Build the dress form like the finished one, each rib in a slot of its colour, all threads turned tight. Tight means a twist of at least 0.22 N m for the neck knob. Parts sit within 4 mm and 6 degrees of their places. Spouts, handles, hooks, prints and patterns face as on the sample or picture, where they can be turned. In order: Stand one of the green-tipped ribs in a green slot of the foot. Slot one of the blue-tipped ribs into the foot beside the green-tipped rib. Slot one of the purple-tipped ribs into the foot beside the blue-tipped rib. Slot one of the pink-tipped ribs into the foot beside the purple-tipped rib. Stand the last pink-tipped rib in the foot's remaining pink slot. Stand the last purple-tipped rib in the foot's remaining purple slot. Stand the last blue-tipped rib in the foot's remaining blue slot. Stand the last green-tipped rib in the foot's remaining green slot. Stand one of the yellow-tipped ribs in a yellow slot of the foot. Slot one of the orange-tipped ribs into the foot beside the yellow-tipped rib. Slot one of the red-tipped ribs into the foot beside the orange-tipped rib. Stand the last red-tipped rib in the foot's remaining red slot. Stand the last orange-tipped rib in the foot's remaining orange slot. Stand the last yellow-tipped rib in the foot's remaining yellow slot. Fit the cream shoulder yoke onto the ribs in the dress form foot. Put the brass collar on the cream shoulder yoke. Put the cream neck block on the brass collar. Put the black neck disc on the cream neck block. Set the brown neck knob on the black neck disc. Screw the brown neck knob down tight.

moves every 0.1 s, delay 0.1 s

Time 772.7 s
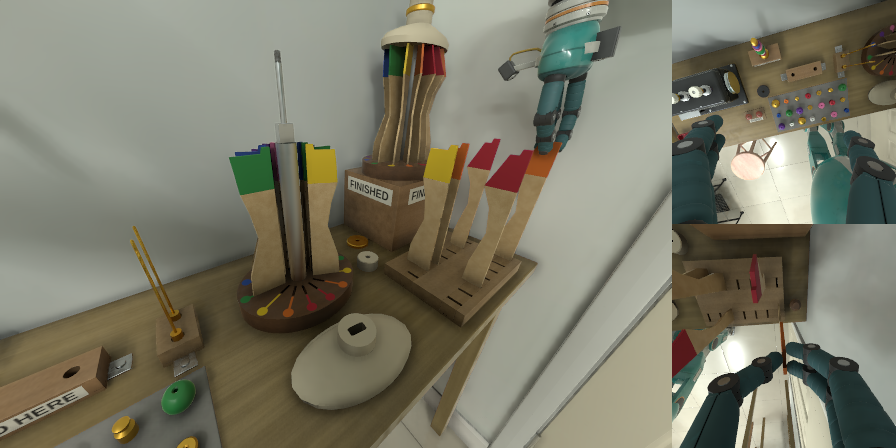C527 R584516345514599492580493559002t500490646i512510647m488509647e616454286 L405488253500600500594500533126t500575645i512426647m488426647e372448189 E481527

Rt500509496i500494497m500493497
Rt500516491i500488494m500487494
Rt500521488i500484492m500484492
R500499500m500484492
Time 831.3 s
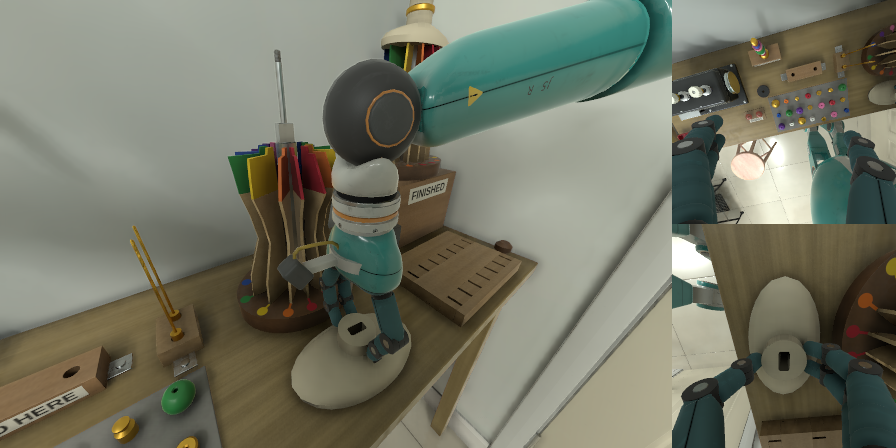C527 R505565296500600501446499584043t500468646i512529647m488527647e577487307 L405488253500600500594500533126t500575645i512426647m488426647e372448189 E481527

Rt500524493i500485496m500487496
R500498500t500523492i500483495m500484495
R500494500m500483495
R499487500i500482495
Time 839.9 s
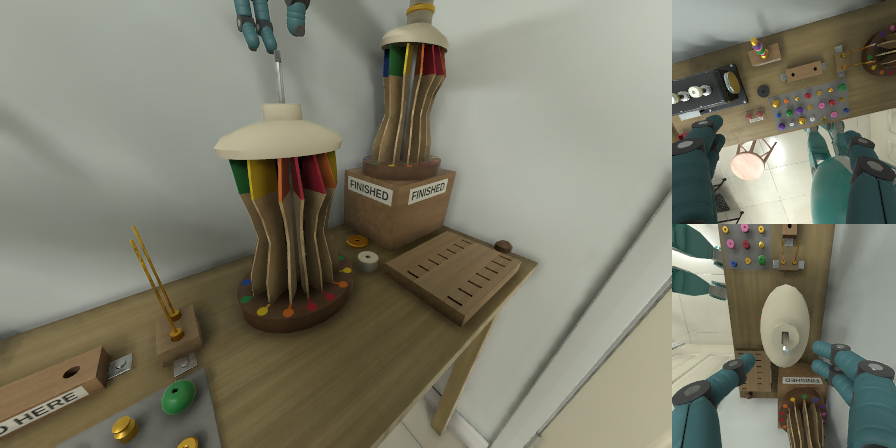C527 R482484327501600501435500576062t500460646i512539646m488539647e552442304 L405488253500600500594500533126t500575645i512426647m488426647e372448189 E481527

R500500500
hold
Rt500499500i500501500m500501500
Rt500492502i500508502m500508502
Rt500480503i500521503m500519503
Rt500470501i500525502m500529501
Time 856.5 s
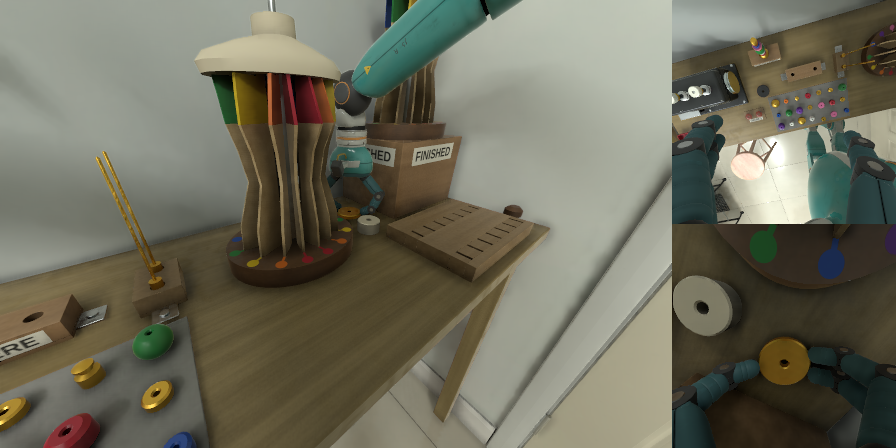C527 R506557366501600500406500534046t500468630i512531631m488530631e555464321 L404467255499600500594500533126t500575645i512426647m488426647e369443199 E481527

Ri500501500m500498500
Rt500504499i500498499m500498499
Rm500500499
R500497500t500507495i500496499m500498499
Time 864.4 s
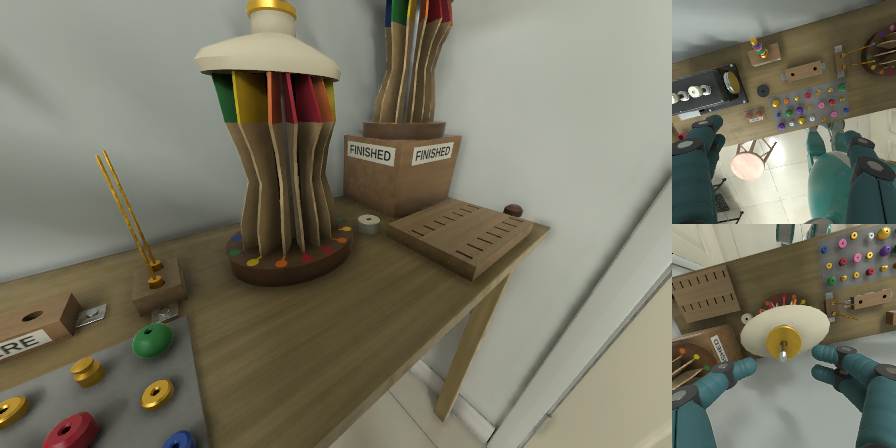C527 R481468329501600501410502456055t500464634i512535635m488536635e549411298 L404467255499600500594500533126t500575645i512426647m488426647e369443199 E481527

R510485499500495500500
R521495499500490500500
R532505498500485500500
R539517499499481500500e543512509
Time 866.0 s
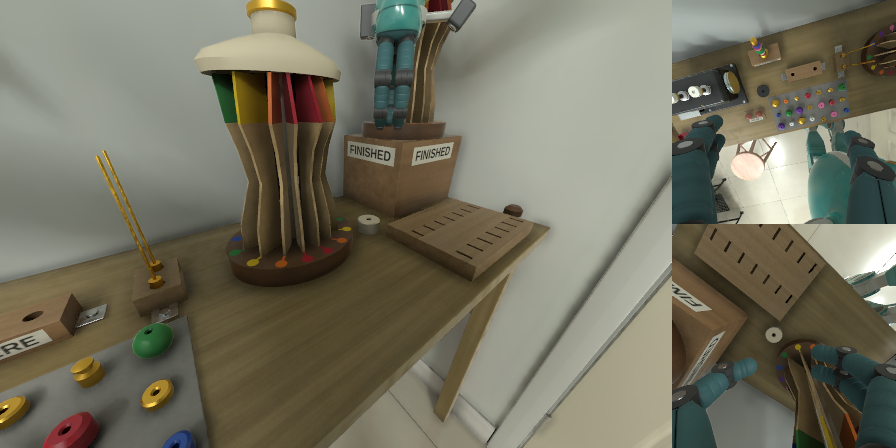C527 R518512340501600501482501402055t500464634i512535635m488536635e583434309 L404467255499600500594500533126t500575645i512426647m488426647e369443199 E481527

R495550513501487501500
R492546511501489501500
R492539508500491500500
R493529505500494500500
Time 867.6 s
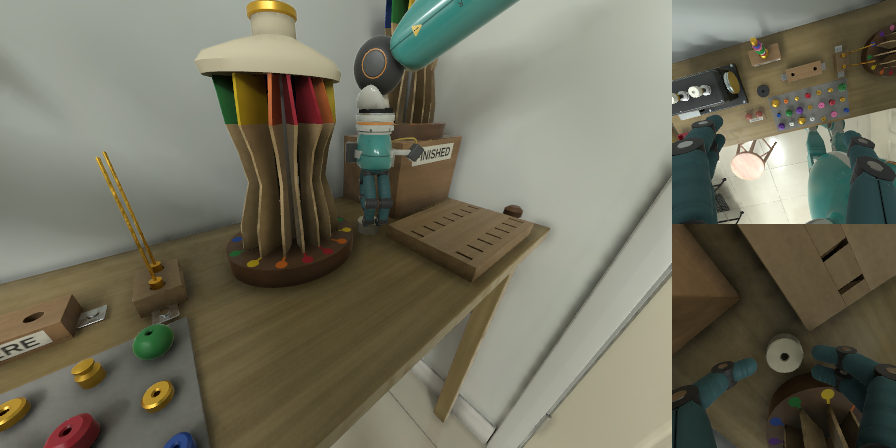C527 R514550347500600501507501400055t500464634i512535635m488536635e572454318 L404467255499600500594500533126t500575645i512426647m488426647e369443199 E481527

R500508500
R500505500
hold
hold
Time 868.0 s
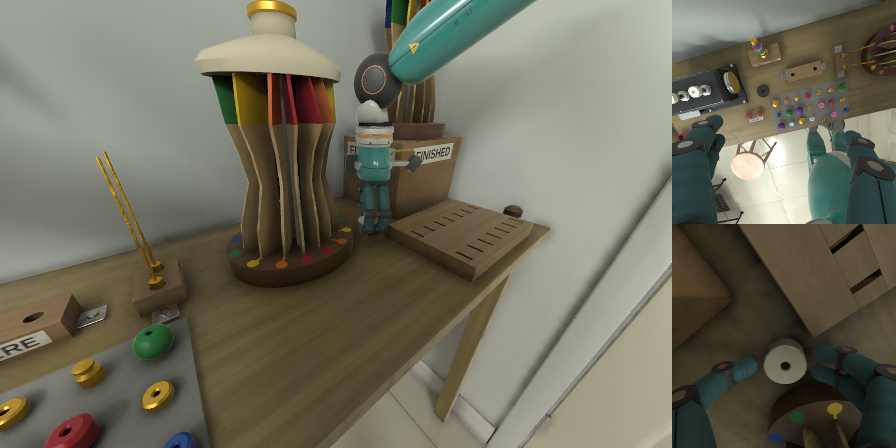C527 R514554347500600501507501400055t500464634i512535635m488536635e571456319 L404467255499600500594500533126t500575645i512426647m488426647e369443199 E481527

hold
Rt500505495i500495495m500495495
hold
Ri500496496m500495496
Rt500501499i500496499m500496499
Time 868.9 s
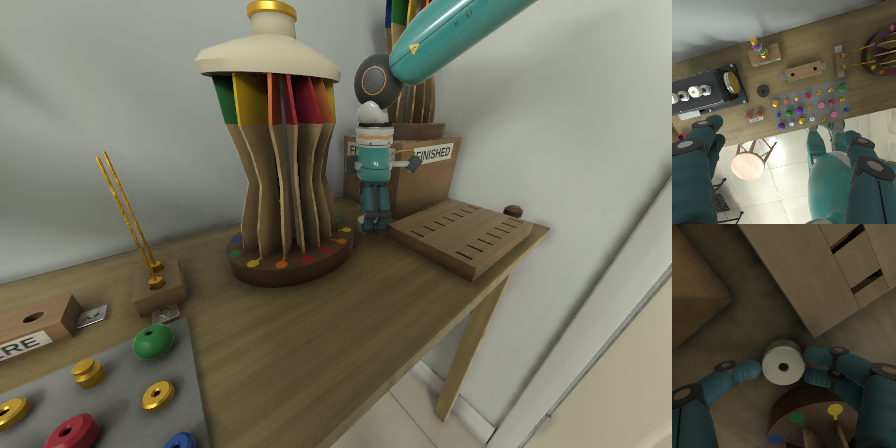C527 R514554347500600501507501400041t500469629i512527630m488527631e571456319 L404467255499600500594500533126t500575645i512426647m488426647e369443199 E481527

Rt500501500i500495500m500498500
Rt500502499i500499499m500498499
Rt500506498i500496498m500495498
Rt500511496i500493497m500492497
R500499500t500511496i500492497m500492497
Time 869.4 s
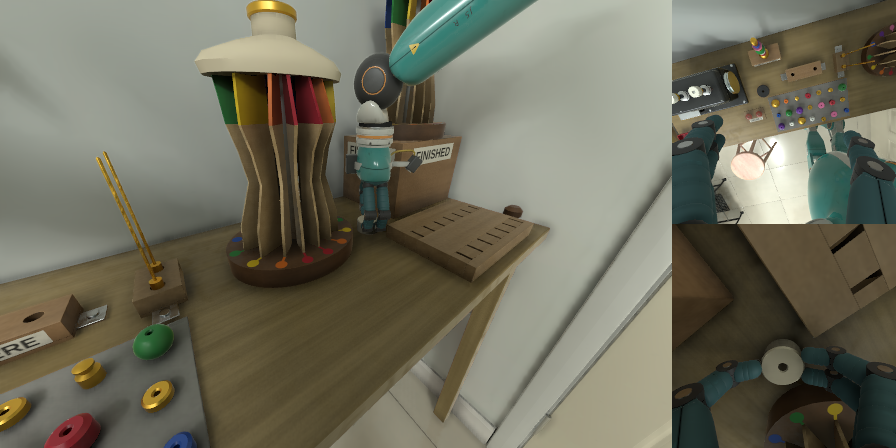C527 R514554347500600501506501400037t500470629i512524630m488524631e571456319 L404467255499600500594500533126t500575645i512426647m488426647e369443199 E481527

R500495500t500512496i500490497m500490497
R499487500m500490496
R499480500
R500482500i500490496
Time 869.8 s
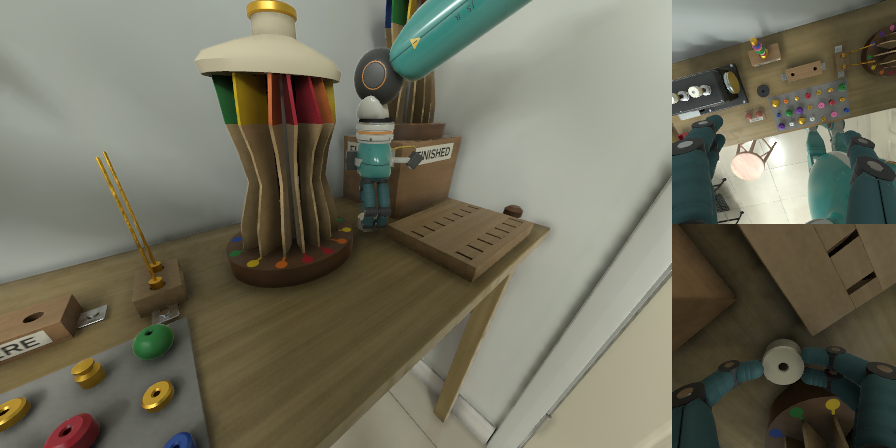C527 R514552347500600501506501400035t500472629i512524631m488524631e572455318 L404467255499600500594500533126t500575645i512426647m488426647e369443199 E481527

R500490500
hold
R500500500
hold
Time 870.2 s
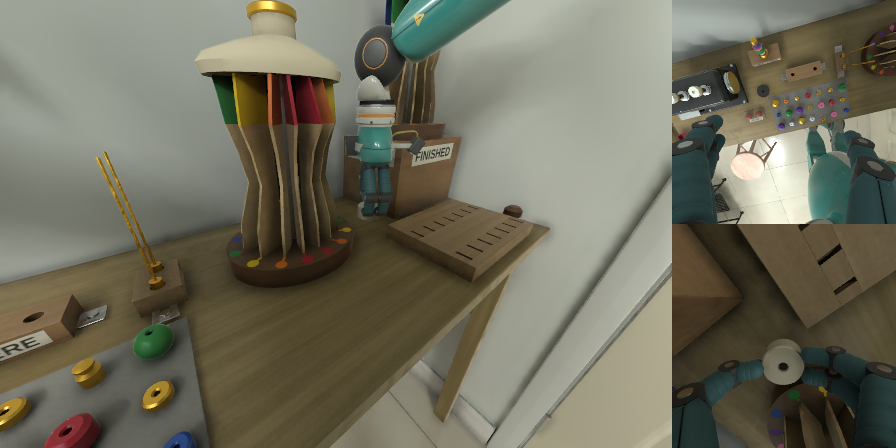C527 R514547347500600501506501400035t500472630i512524631m488524631e573452318 L404467255499600500594500533126t500575645i512426647m488426647e369443199 E481527

R501495500
R501486500
R502473501
R504461501e509478493
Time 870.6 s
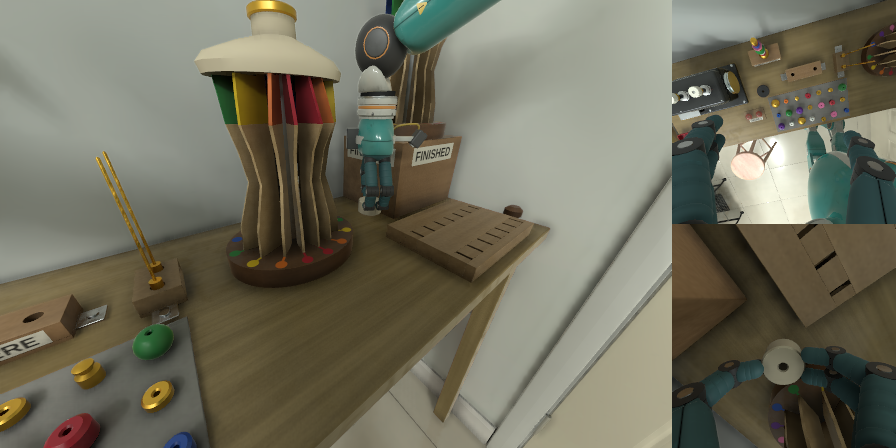C527 R514543347500600501507501400035t500472630i512524631m488524631e574451317 L404467255499600500594500533126t500575645i512426647m488426647e369443199 E481527

R504452501
R503448500
R502446499
R500447499
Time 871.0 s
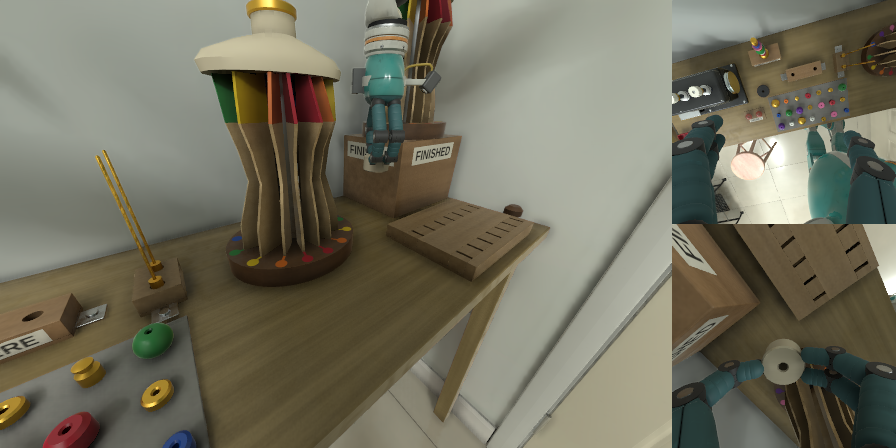C527 R516522348500600501506501400035t500472630i512524631m488524631e578441313 L404467255499600500594500533126t500575645i512426647m488426647e369443199 E481527

R497447498
R493447496e496478491
R490448494
R486449492
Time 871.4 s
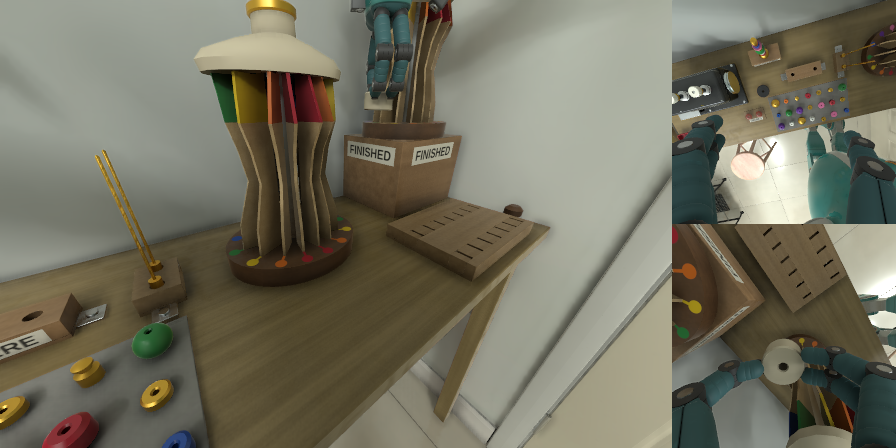C527 R514498346500600501506501400035t500472630i512524631m488524631e579432309 L404467255499600500594500533126t500575645i512426647m488426647e369443199 E481527

R481451490
R477454489
R472457486
R467461484e470480493
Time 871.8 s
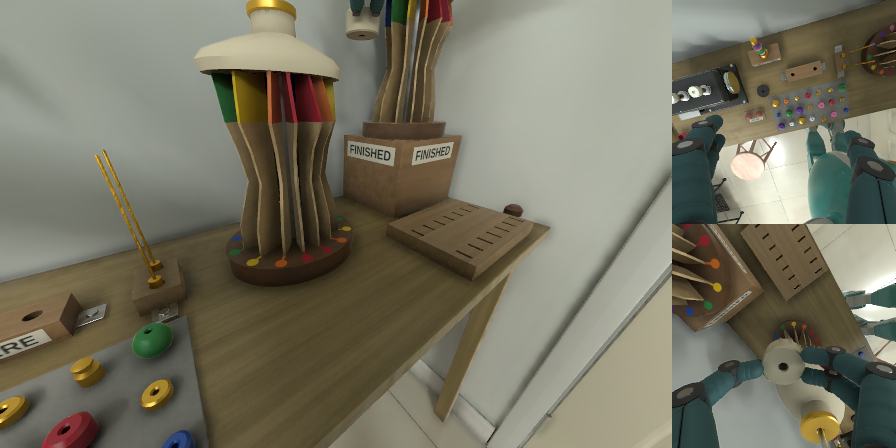C527 R506477341500600501506501400035t500472630i512524631m488524631e573425307 L404467255499600500594500533126t500575645i512426647m488426647e369443199 E481527

R463466482
R461472481
R464481483
R470490486
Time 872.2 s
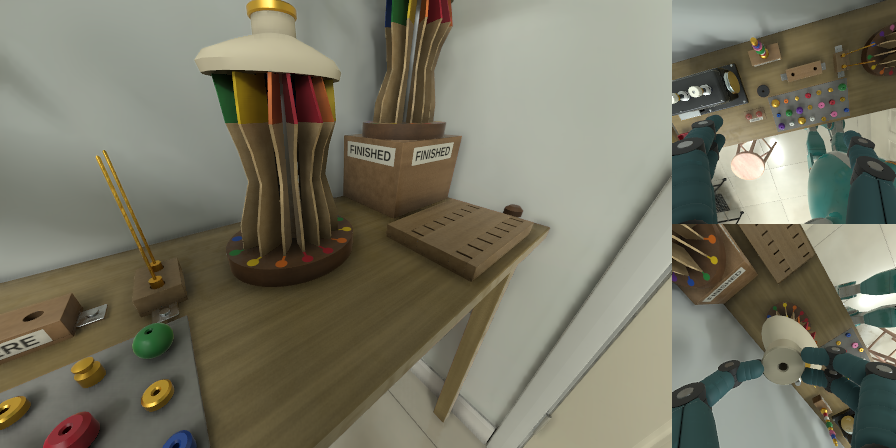C527 R490464333501600501506501400035t500472630i512524631m488524631e560417304 L404467255499600500594501533126t500575645i512426647m488426647e369443199 E481527

R478498489
R487505493
R494506497
hold
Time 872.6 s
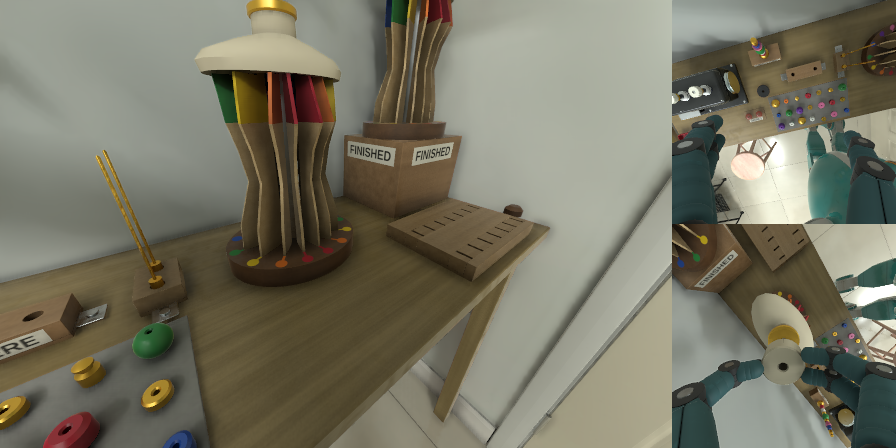C527 R482463329501600501506501400035t500472630i512524631m488524631e551416303 L404467255499600500594500533126t500575645i512426647m488426647e369443199 E481527

R500501500
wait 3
R500501501
R500503501
R500506500
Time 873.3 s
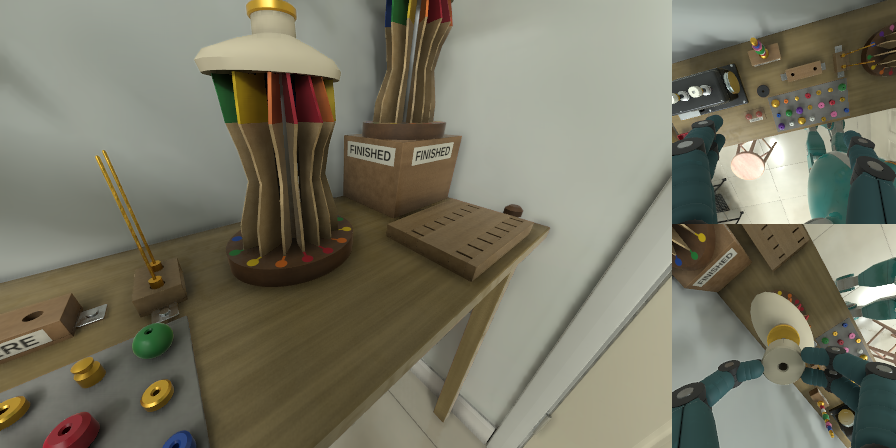C527 R482464329500600501506501400035t500472630i512524631m488524631e551417303 L404467255499600500594500533126t500575645i512426647m488426647e369443199 E481527

R501508500
R501506500
R500502500
hold
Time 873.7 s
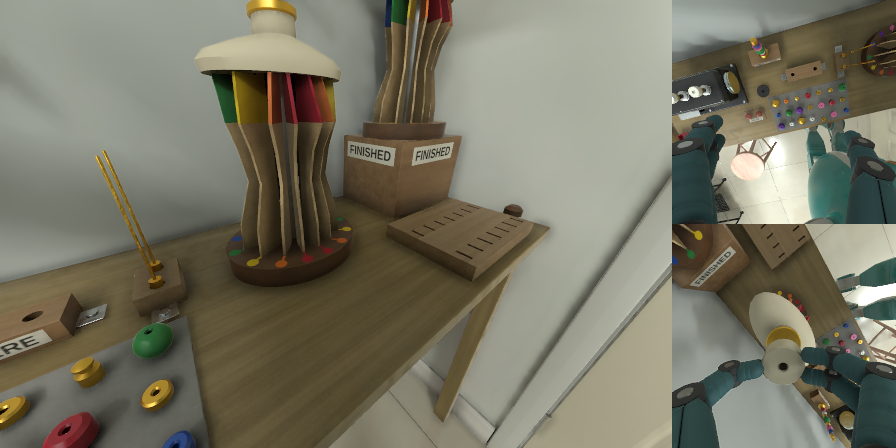C527 R482467329500600501506501400035t500472630i512524631m488524631e552417304 L404467255499600500594500533126t500575645i512426647m488426647e369443199 E481527

hold
R500506500
R500512500
R500515500
R500514500
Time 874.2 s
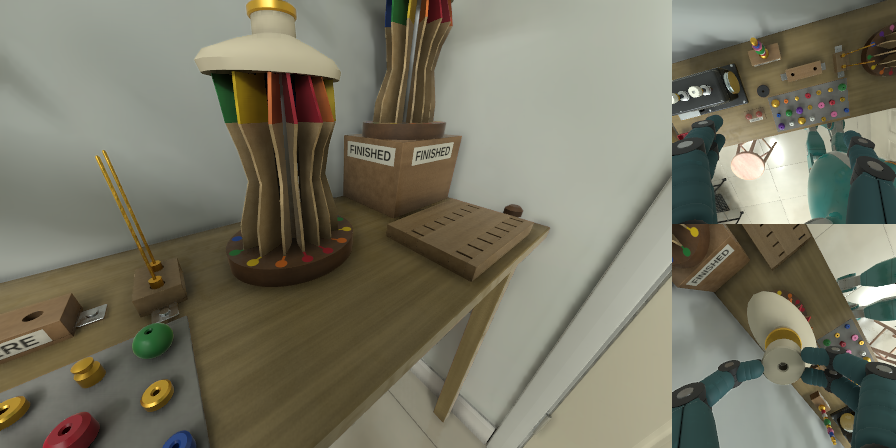C527 R482470329501600501506501400035t500472630i512524631m488524631e552418304 L404467255499600500594500533126t500575645i512426647m488426647e369443199 E481527

R501514500
R500513500
R500509500
R500505500
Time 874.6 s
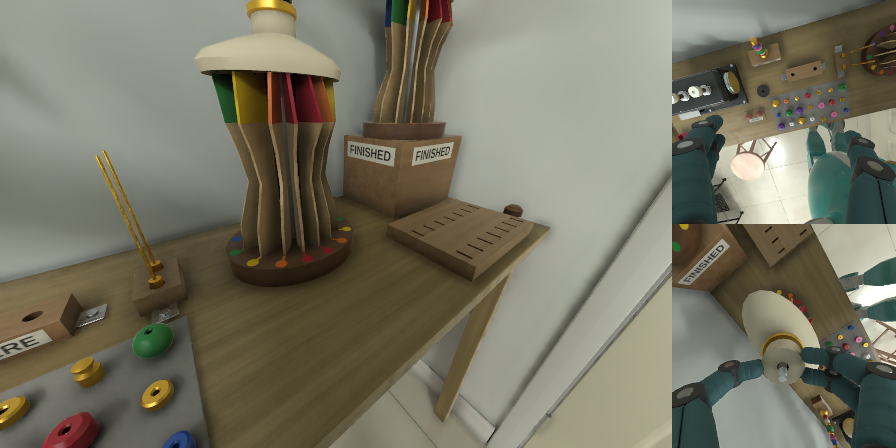C527 R482476329501600501506501400035t500472630i512524631m488524631e553420306 L404467255499600500594500533126t500575645i512426647m488426647e369443199 E481527

R500502500
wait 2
Rt500506498i500495498m500495499
Rt500500501i500499500m500499500
Rt500498500i500501500m500501500
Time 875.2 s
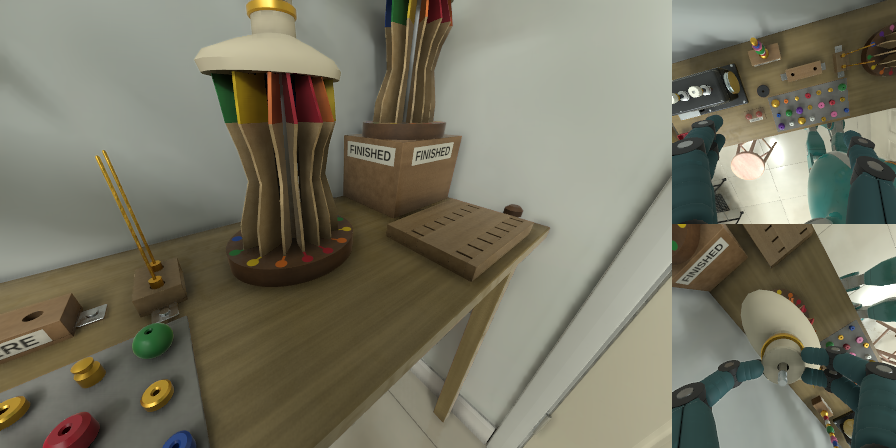C527 R482477329500600501506501400036t500471630i512524631m488524631e553421306 L404467255499600500594500533126t500575645i512426647m488426647e369443199 E481527

Rt500497500i500503500m500503500
Rt500496500i500504500m500504500
Rt500494502i500510502m500510502
Rt500495503i500509504m500509504
Rt500497503
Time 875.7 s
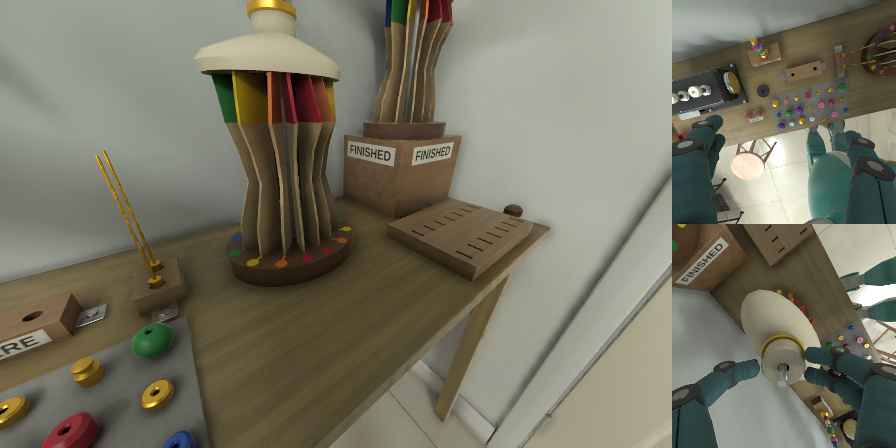C527 R482477329500600501506501400045t500467630i512529632m488529632e553421306 L404467255499600500594500533126t500575645i512426647m488426647e369443199 E481527

hold
hold
R500498500
R500494500
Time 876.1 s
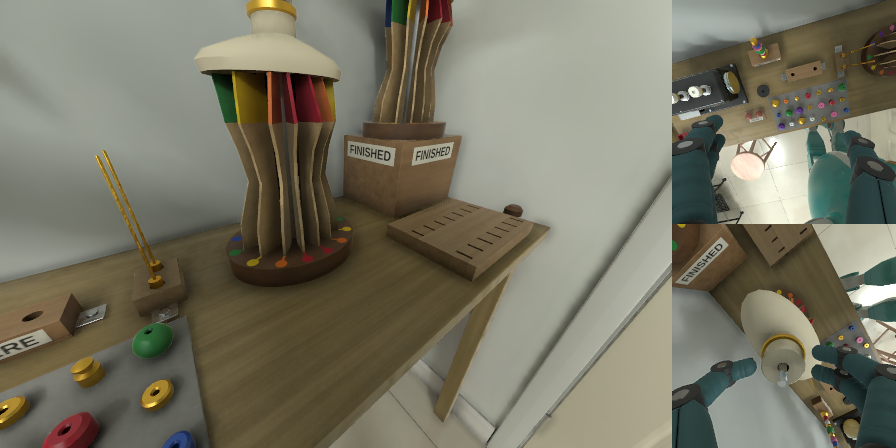C527 R482477329500600501506501400055t500464633i512536635m488536635e553421306 L404467255499600500594500533126t500575645i512426647m488426647e369443199 E481527

R500487500
R500479500
R500474500e495489492
R500473500
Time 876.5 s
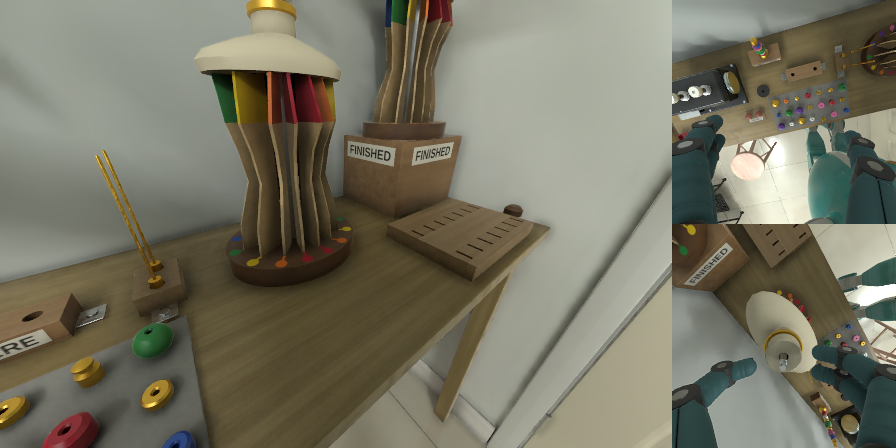C527 R482470329500600501506501400055t500464633i512536635m488536635e552419305 L404467255499600500594500533126t500575645i512426647m488426647e369443199 E481527

R501475499
R503480498
R510487494
R519496488
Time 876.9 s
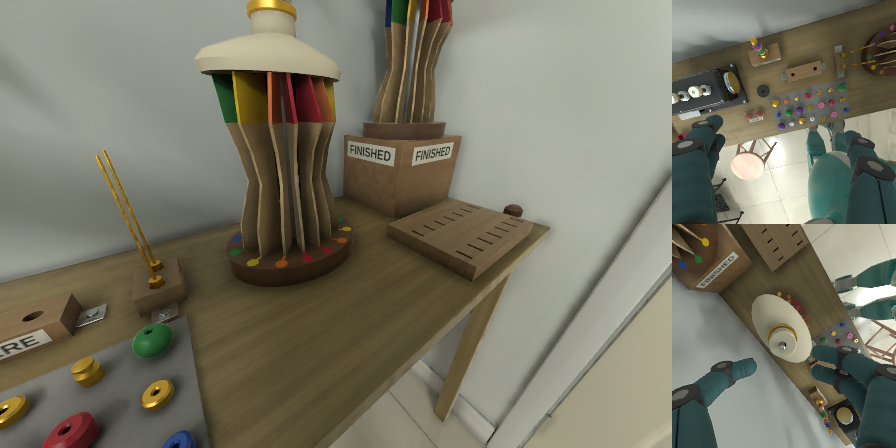C527 R483460328500600501506501400055t500464633i512536635m488536635e551415302 L404467255499600500594500533126t500575645i512426647m488426647e369443199 E481527

R528505482
R535513477
R539517473
R541520472
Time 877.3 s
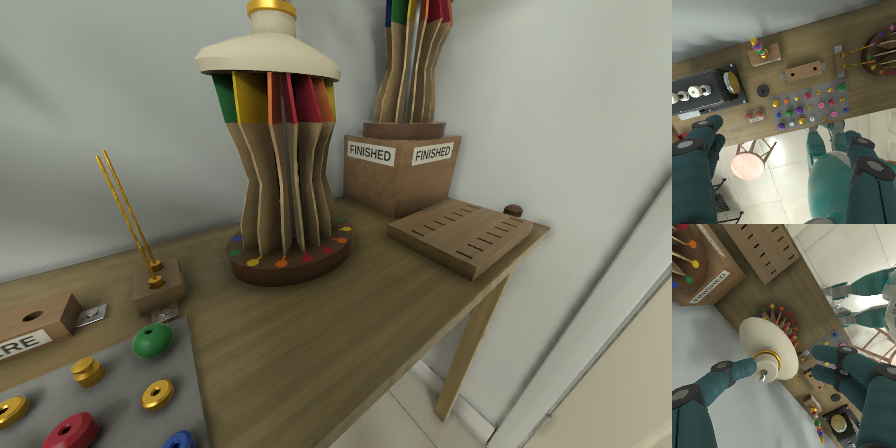C527 R496463320500600502506502400055t500464633i512536635m488536635e565414301 L404467255499600500594500533126t500575645i512426647m488426647e369443199 E481527

R540520473e544512496
R537520475e540515496
R531517479
R523513485
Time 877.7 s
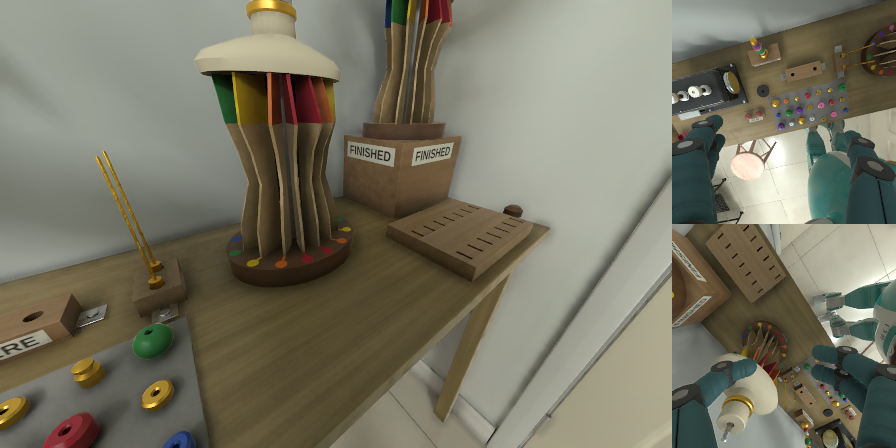C527 R512472309500600502506502400055t500464633i512536635m488536635e585419298 L404467255500600500594500533126t500575645i512426647m488426647e369443199 E481527

R513507491
R505503496
hold
hold
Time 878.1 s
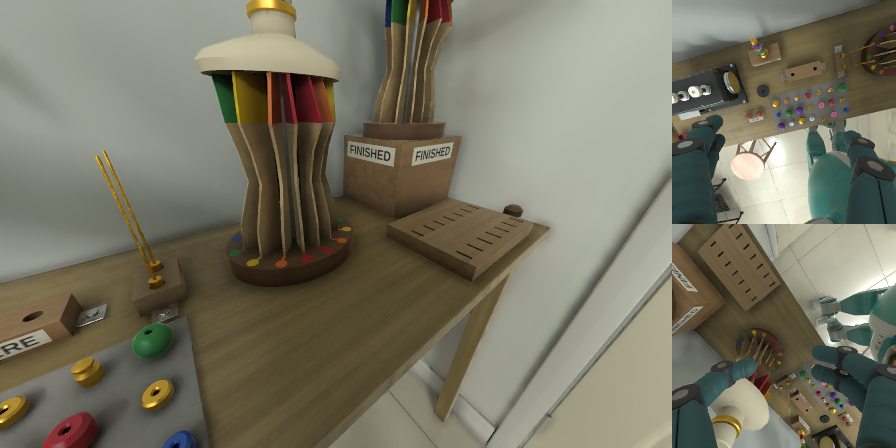C527 R517475306500600501506501400055t500464633i512536635m488536635e592421297 L404467255499600500594500533126t500575645i512426647m488426647e369443199 E481527

hold
B500501501
B499506504
B497513508
B496520513
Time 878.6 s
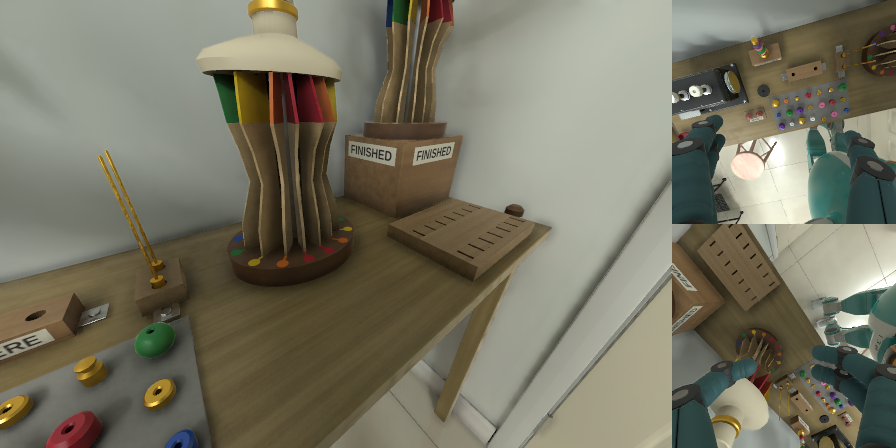C527 R517475306500600501506501400055t500464633i512536635m488536635e591421296 L404467255499600500594501533126t500575645i512426647m488426647e369443199 E481527

B495526517
B494530519
B493532521
B493533522
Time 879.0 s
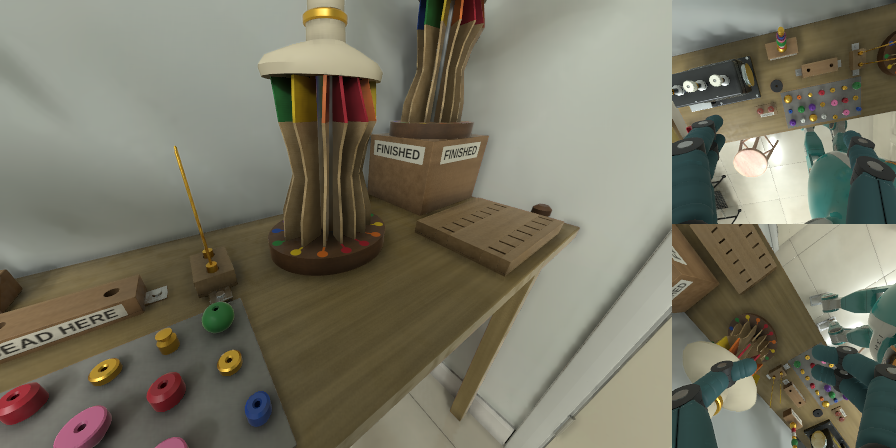C527 R517475306500600501506501400055t500464633i512536635m488536635e591421297 L404467255499600500594501533126t500575645i512426647m488426647e369443199 E481527

B493534522
B493533521
B493530520
B495525517
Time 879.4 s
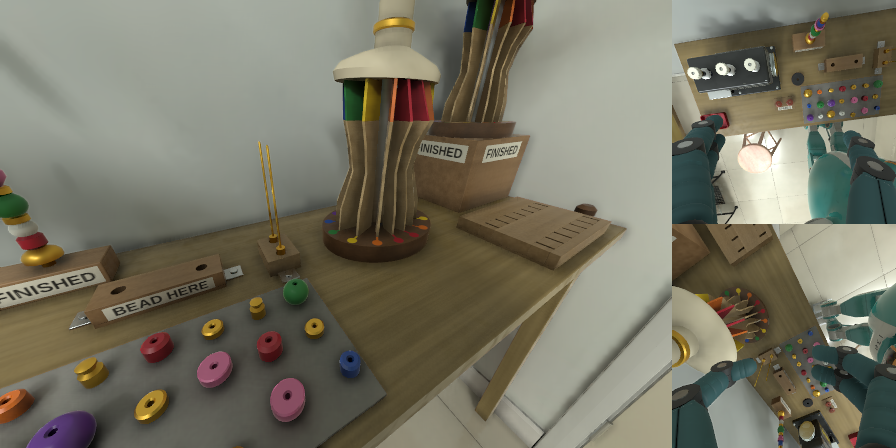C527 R517475306500600501506501400055t500464633i512536635m488536635e592421297 L404467255499600500594500533126t500575645i512426647m488426647e370443199 E481527

B496519513
B497513509
B498507505
hold
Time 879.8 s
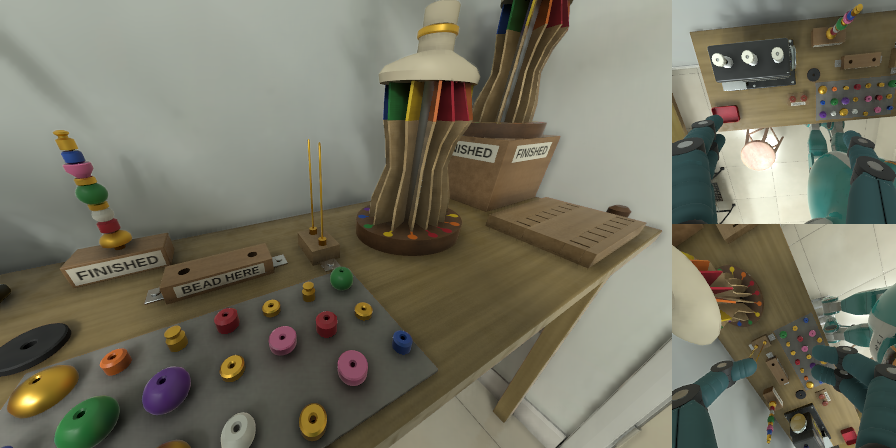C527 R517475306501600501506501400055t500464633i512536635m488536635e592421297 L404467255500600501594500533126t500575645i512426647m488426647e370443199 E481527

hold
hold
hold
hold
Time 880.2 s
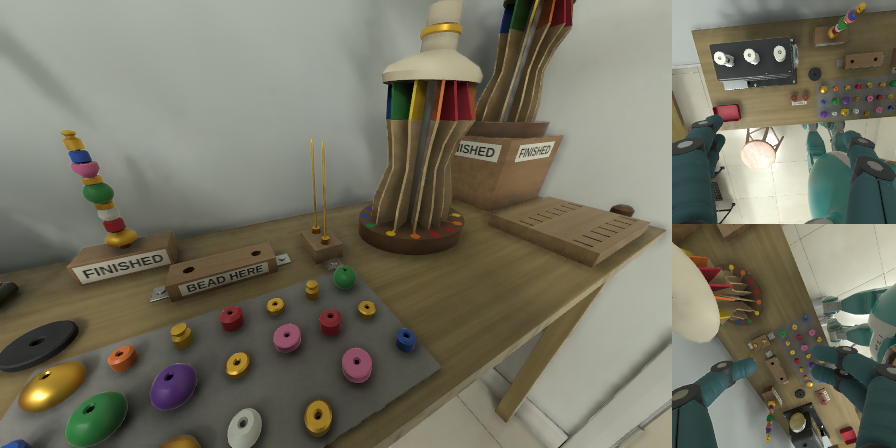C527 R517475306500600501506501400055t500464633i512536635m488536635e591421297 L404467255499600500594500533126t500575645i512426647m488426647e369443199 E481527

R496496499500497500500t500500501i500500501m500500501
R492493498500494500500
R484499497500488500500
R476509495500481500500t500499500
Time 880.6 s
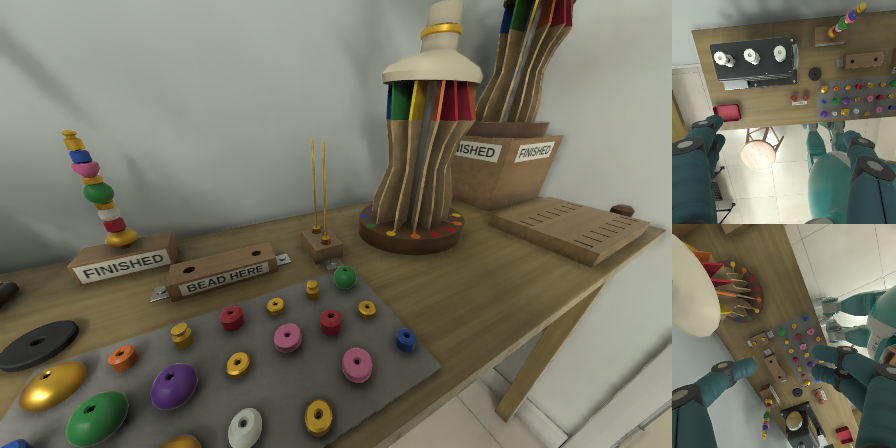C527 R516473305500600501511501401055t500464634i512536636m488536636e590420297 L404467255499600500594500533126t500575645i512426647m488426647e369443199 E481527

R469517493500476500500
R466521493500474500500
R465524492500473500500
R465525492500472500500e464505513
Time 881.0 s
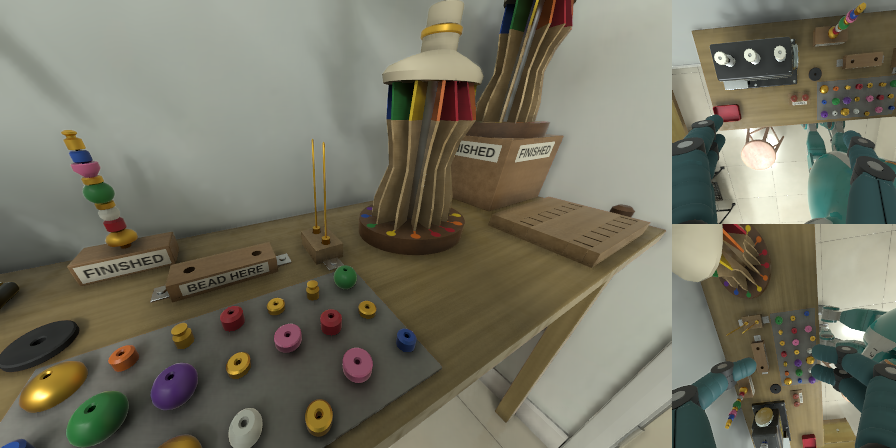C527 R503479303501600501542501409056t500463634i512536636m488536636e578421303 L404467255499600500594501533126t500575645i512426647m488426647e369443199 E481527

R465526492500472501500e464507512
R466526493500473501500e464510511
R466526493500473500500
R465527492500473500500
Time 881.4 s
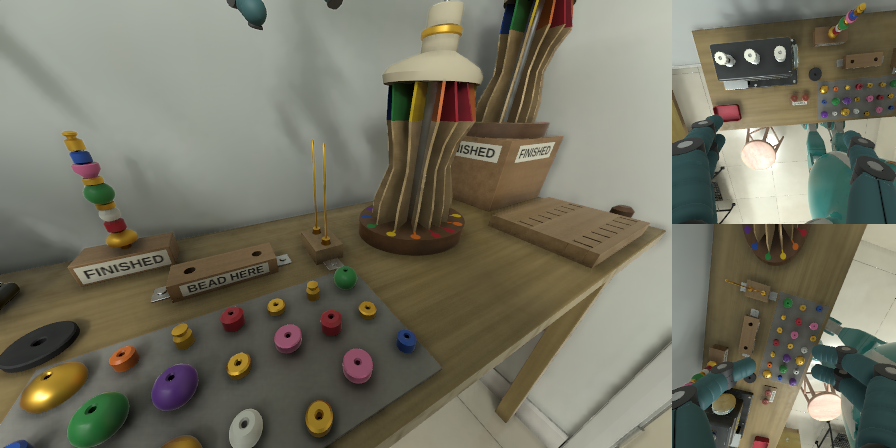C527 R490489299501600501572501431056t500463634i512536636m488536636e562424308 L404467255499600500594501533126t500575645i512426647m488426647e370443199 E481527

R465526492500473501500
R465527492500473501500
R465528493500473500500
R465528493500473500500
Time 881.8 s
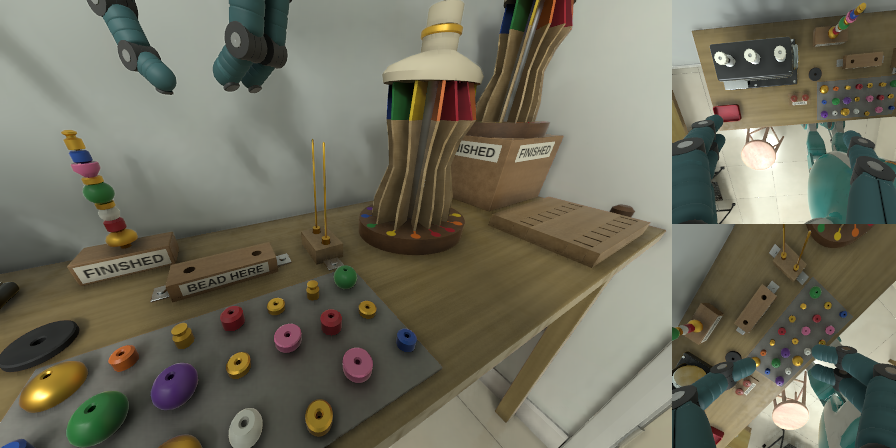C527 R475501296500600501594500465056t500463634i512536636m488536636e545432312 L404467255499600500594501533126t500575645i512426647m488426647e369443199 E481527

R465528492500473501500e464519498
R466528492500473501500
R466528493500472501500
R465529493500472501500
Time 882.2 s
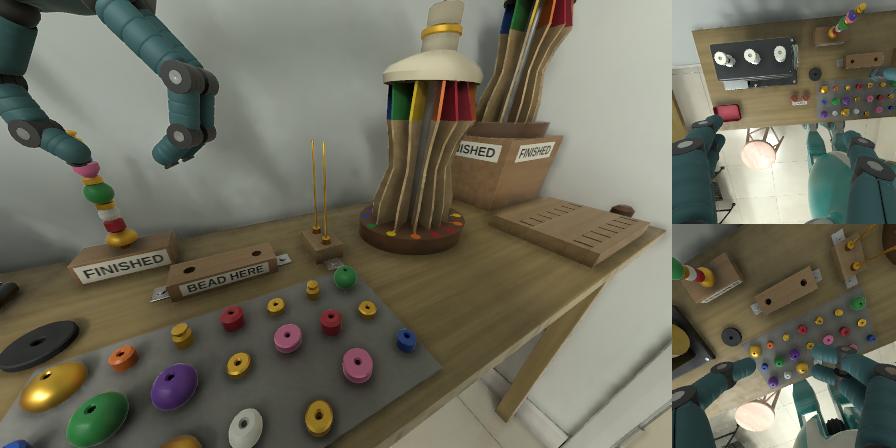C527 R458514292501600501599499511056t500463634i512536636m488536636e528441311 L404467255499600500594501533126t500575645i512426647m488426647e369443199 E481527

R465529492500473501500
R466529492500473500500
R465530492500472500500
R465531492500473501500
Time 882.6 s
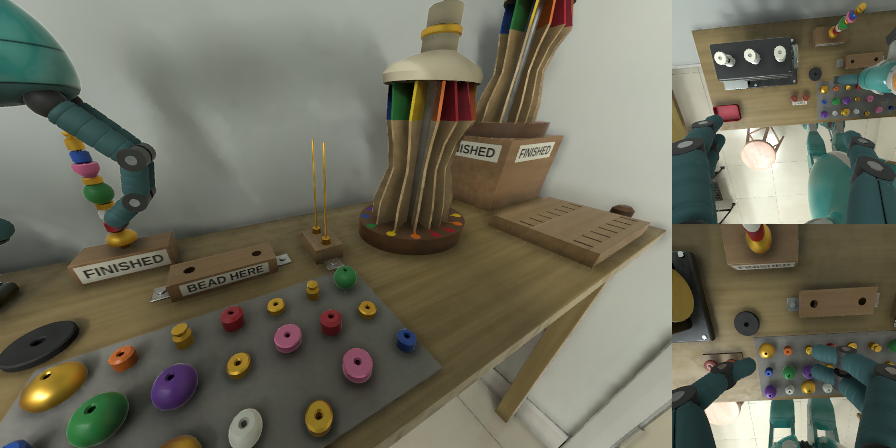C527 R443527289501600501587499550056t500463634i512536636m488536636e513453306 L404467255499600500594501533126t500575645i512426647m488426647e369443199 E481527

R468531493500475501500
R472530494501478501500
R481525496501485501500
R490519498500491501500
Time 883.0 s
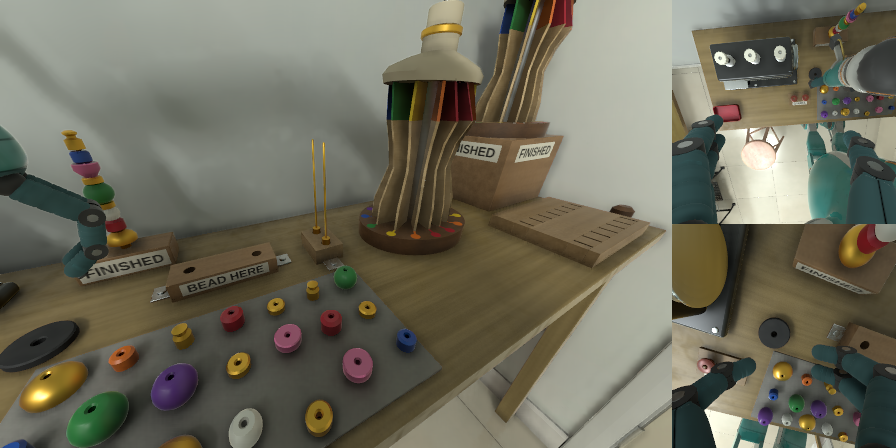C527 R430539286501600500565499576056t500463634i512536636m488536636e500465298 L404467255499600500594501533126t500575645i512426647m488426647e369443199 E481527

R496510500
R499503500
hold
hold
